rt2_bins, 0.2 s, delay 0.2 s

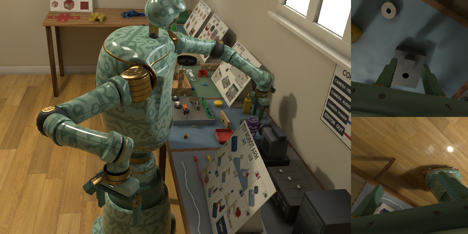R 127 -638 248, 1 1 -100, -94 35 0, 110. L 543 379 61, -1 1 -100, 53 -85 -1, 48. Base. Camera 379 -1350 982, -13 86 -50, 98 19 6

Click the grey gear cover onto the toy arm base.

0 128 128 128 128 128 128 0 128 128 124 128 128 128 143 128 128 128
